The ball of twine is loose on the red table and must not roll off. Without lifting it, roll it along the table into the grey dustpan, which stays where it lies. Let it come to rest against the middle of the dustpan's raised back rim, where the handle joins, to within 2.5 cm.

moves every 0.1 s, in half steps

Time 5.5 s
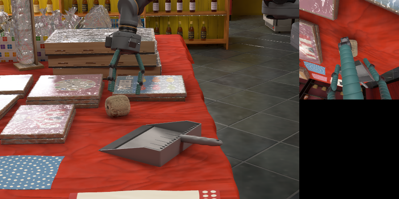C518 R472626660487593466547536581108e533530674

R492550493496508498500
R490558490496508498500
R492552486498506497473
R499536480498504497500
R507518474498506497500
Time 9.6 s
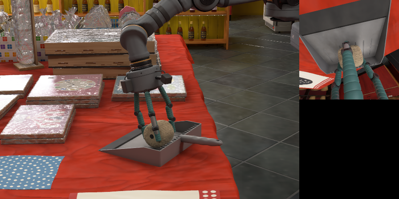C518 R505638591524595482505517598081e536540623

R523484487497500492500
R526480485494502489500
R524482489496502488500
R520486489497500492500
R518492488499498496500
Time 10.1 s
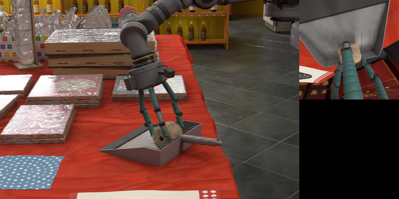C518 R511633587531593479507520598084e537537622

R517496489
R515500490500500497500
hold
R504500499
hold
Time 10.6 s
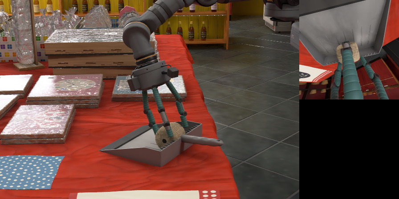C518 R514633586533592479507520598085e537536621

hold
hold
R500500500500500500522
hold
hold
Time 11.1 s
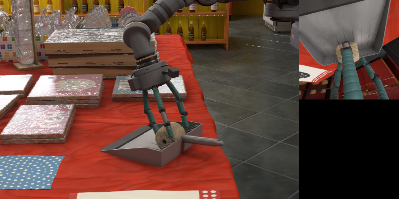C518 R514633585533592479507520598086e537536621

hold
hold
hold
hold
R497494502
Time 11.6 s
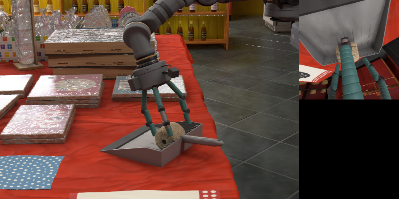C518 R514633585533592479507520598106e537536621

R492484503
R486468508
R483454514
R476438524
R468428530
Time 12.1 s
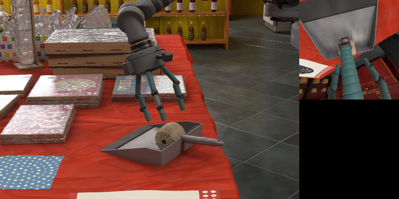C518 R509620590532592479507520598106e537532624

R468432533
R474448528
R487472516
R498492504
hold
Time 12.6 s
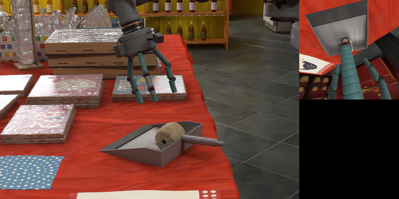C518 R504611594533592479507520598106e535533628

hold
hold
hold
hold
hold
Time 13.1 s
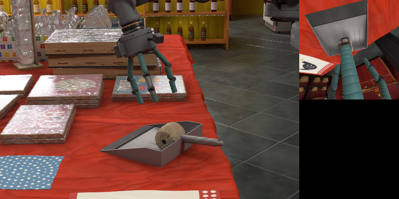C518 R504611594533592479507520598107e535534627

hold
hold
hold
hold
hold
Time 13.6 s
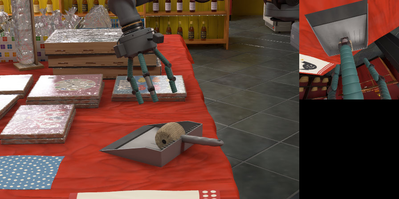C518 R504611594533592479507520598106e535534627

done
